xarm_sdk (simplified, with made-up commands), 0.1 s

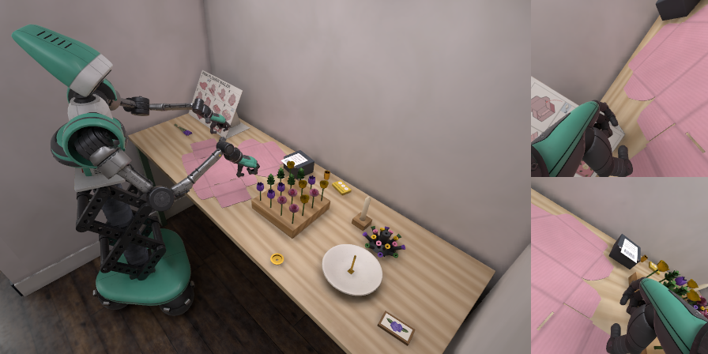R 589 -225 88, -1 0 -100, 100 0 -1, 22, tips 16 19 107, 17 68 108, 6 44 74, -10 40 66, -21 39 59. L 587 209 78, -1 15 -99, -100 -1 0, 23, tips 17 -20 107, 17 -72 108, 6 -44 75, -10 -40 66, -21 -39 60. Base. Camera 201 -1302 1026, 31 70 -64, 91 -41 -1
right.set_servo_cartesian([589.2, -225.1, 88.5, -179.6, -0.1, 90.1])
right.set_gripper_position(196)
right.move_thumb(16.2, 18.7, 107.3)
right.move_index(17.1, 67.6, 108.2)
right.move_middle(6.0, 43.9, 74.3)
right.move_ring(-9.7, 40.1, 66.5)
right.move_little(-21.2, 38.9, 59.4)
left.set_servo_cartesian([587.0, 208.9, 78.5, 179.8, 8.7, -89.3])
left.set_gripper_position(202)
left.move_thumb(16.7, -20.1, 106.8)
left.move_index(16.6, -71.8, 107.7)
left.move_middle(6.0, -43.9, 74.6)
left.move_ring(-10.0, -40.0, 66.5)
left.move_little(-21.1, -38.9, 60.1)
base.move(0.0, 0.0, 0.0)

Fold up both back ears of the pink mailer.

right.set_servo_cartesian([609.6, -229.8, 59.4, -180.3, -0.1, 90.0])
right.set_gripper_position(104)
right.move_thumb(17.7, 28.2, 106.4)
right.move_index(18.1, 63.2, 107.6)
right.move_middle(6.0, 44.0, 74.3)
right.move_ring(-9.6, 40.3, 66.6)
right.move_little(-21.0, 38.7, 59.8)
left.set_servo_cartesian([604.6, 215.0, 55.6, 180.2, 10.4, -89.3])
left.set_gripper_position(84)
left.move_thumb(17.7, -29.5, 106.5)
left.move_index(17.8, -63.9, 107.9)
left.move_middle(6.0, -43.9, 74.5)
left.move_ring(-10.1, -40.3, 66.5)
left.move_little(-21.0, -38.9, 60.2)
base.move(0.0, 0.2, 0.0)
